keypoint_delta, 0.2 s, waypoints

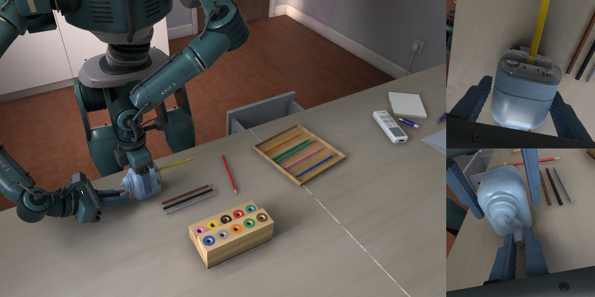R -258 734 667, 76 42 50, 55 1 -84, 13. L -215 713 709, 1 100 -1, 55 -1 -84, 73. Base. Camera 762, 0 65 76, 100 0 0

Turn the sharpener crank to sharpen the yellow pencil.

R500500500502500496497500504 L500500500484500524515500476 B500500500
